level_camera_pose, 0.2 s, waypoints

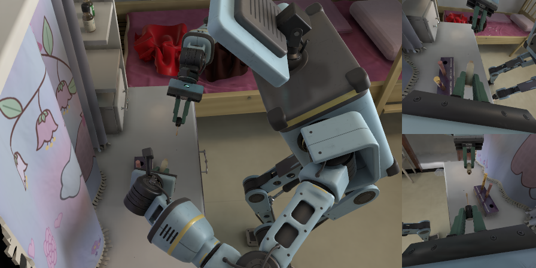R -56 889 891, -19 54 -82, -97 -23 7, 17. L -98 891 681, 12 59 80, 98 5 -19, 17. Base. Camera 1805, 1 73 68, 100 -2 0
R486722473481554418403477507017 L475723420512559580598505481017 B500500500

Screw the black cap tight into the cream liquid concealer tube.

R482711468480556420402484513000 L474715424511558581598508481000 B501499500
